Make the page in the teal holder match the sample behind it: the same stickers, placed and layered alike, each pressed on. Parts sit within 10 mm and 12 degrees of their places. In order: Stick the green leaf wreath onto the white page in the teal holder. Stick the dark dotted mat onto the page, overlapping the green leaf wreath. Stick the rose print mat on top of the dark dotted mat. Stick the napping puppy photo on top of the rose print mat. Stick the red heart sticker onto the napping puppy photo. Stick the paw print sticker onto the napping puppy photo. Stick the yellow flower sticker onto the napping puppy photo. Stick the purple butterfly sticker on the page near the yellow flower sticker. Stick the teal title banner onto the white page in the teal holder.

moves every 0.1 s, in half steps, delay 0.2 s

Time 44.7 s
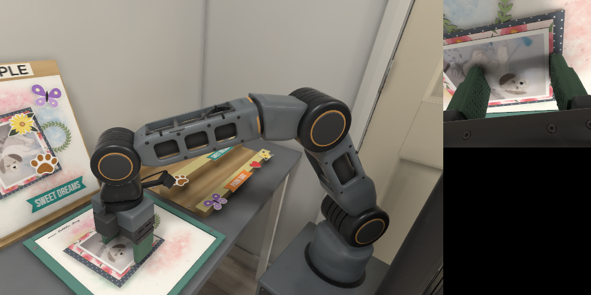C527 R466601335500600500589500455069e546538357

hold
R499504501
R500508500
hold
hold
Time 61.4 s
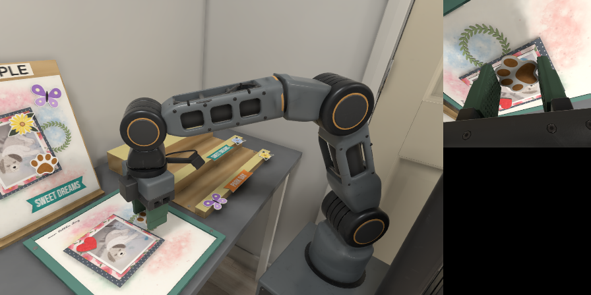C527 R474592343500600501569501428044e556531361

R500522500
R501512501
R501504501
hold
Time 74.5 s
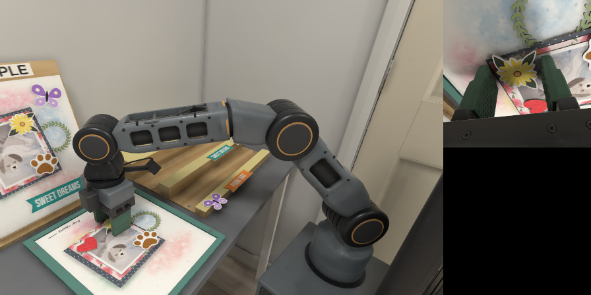C527 R453601349500600500582500442051e536545361

R500498500500500500496
R500500500500500500496
R500500500500500500496
R500500500500500500496
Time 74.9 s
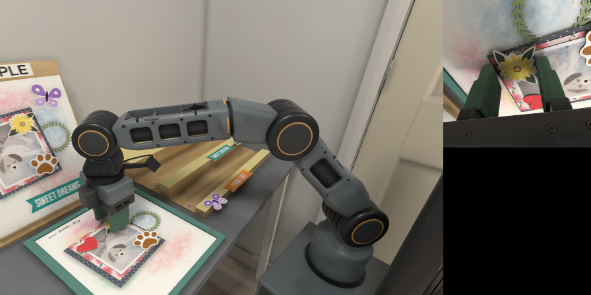C527 R453600349500600500582500442041e536545361

R501500501500500500496
R501500501500500500496
R500500500500500500496
R500500500500500500496
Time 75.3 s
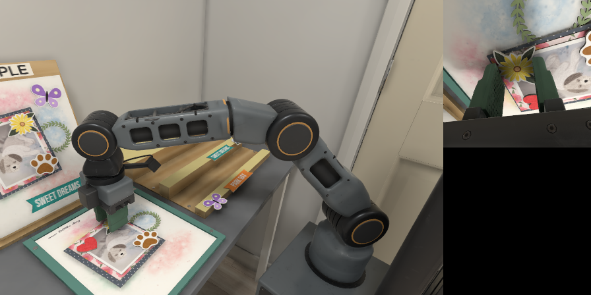C527 R453600349500600500582500442035e536545361

R500500500500500500496
R500500500500500500496
R500500500500500500496
R500500500500500500496
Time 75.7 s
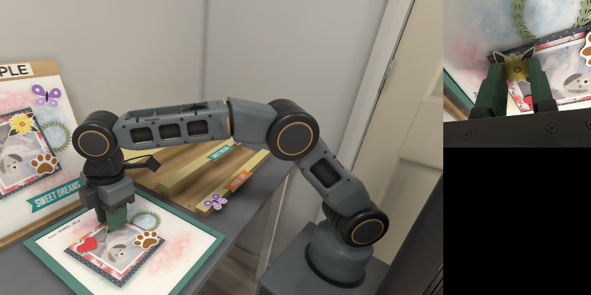C527 R453600349500600500582500442027e536545361

R500500500500500500496
R500500500500500500496
R500500500500500500496
hold
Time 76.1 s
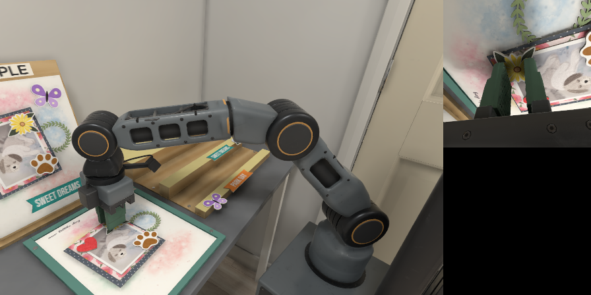C527 R453600349500600500582500442019e536545361

R500504500
R500512500
R500514500
R500508500
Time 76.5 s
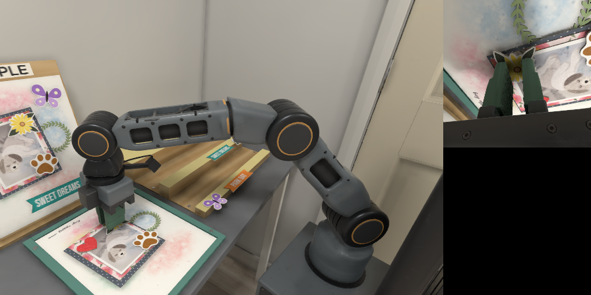C527 R453600349500600500582500442015e536545361

hold
hold
R500494500
R501480501500500500503
R510456504500500500500
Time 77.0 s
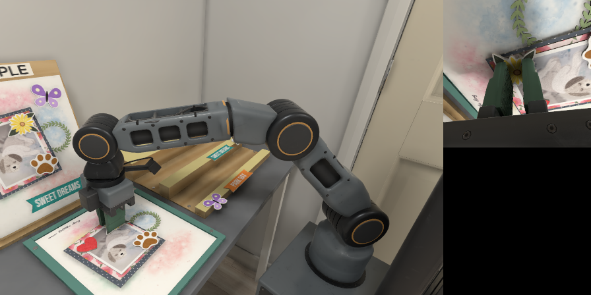C527 R453601349500600500582500442015e536545361

R524440510500500500514
R549448521500498500500
R575464530500498500514
R589480536500498500500
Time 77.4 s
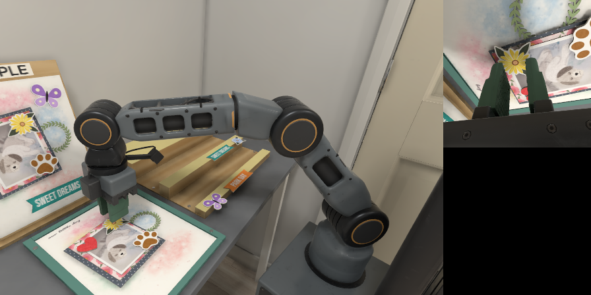C527 R456593350500600500582500442026e539543362

R596492537500496500513
R598498538
R595498538501496499504
R595500538
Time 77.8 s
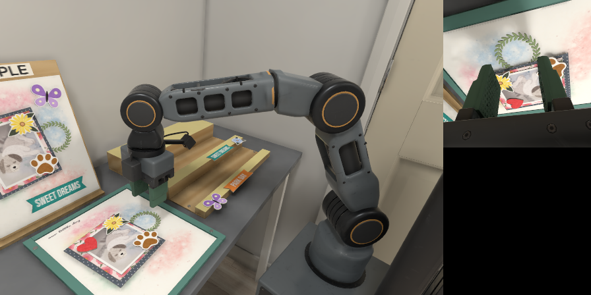C527 R474588357500600500583500444049e557530366

R595502538500498497500
R588508534499498499500
R575516530
R551526520501498499500
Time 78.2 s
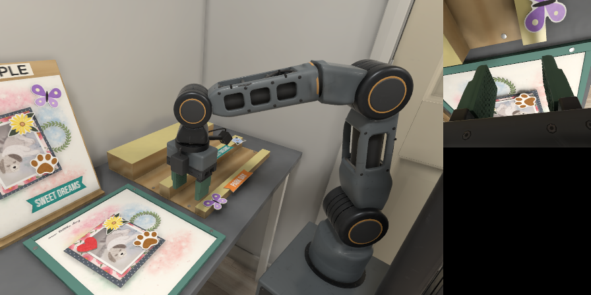C527 R494588366500600500584500446053e578524369

R528530511
R511522506
hold
hold
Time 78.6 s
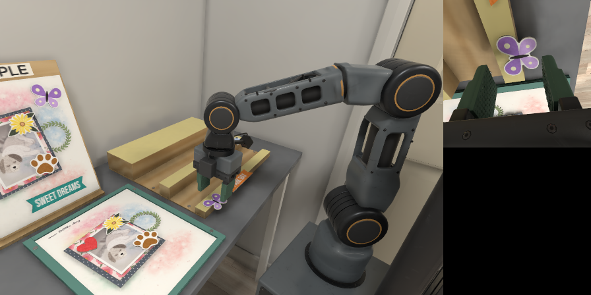C527 R506594370500600500585500447053e588523369

hold
R500516500
R503530500500498500500
R503528500
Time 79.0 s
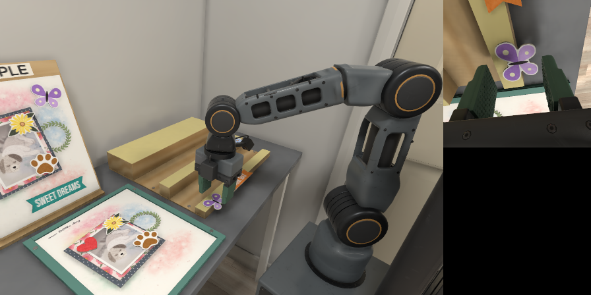C527 R507595370500600500585500447053e588523369

R500516500
hold
R500502500
R500500500500500500496
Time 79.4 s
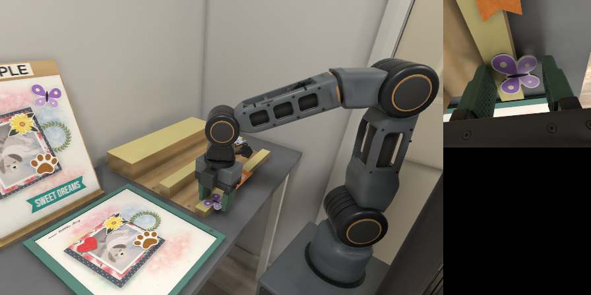C527 R507600370501600500585499448053e587523369

hold
hold
hold
R500500500500500500496
hold
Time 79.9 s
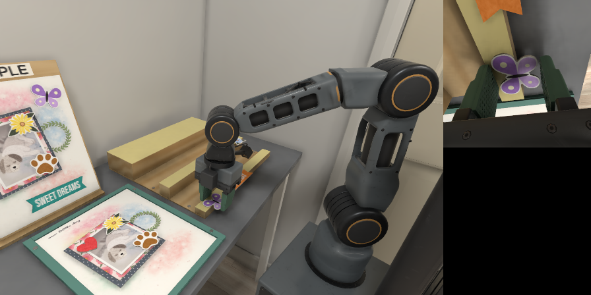C527 R507600370501600500585499448049e586523369

R500500500500500500496
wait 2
R500492500
R500480500
R497470497
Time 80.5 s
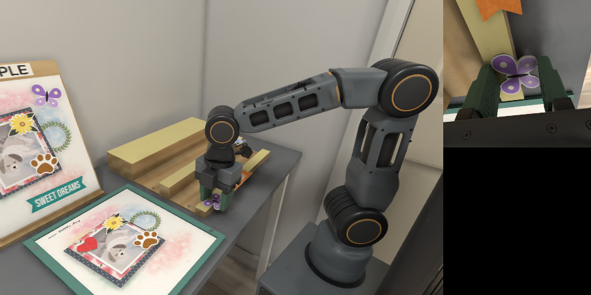C527 R507600370501600500585499448045e586523369

R497468494
R499480496
R499494499
hold
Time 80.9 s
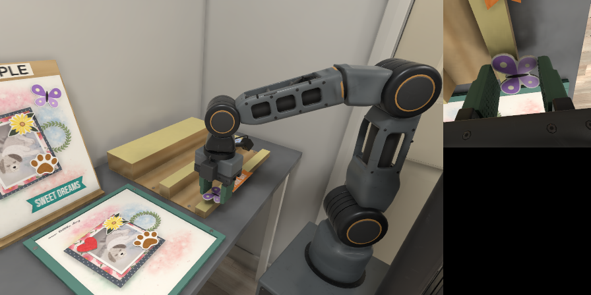C527 R506594370500600500585500448045e588523369

R500500500
R497498500
R480486500500506500500
R456474499500512500500
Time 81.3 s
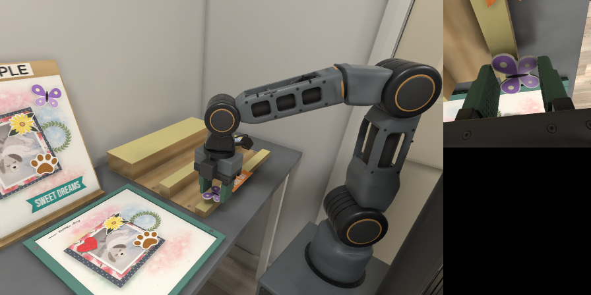C527 R506594370501600500585499448045e588523369

R431476498500516500500
R412484500499518501500
R402494501500518503500
R398500500501520501500
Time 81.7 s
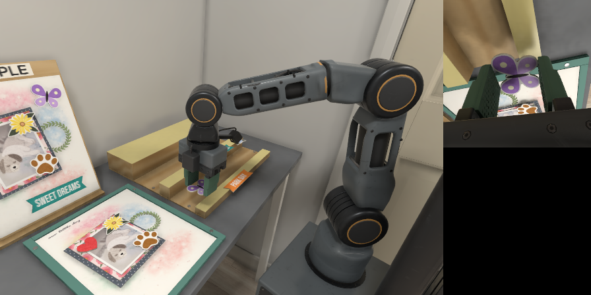C527 R495589369501600500580499440045e580523369

R397504498500520500500
R397508498500520503500
R401514500500520503500
R405524498500518503500
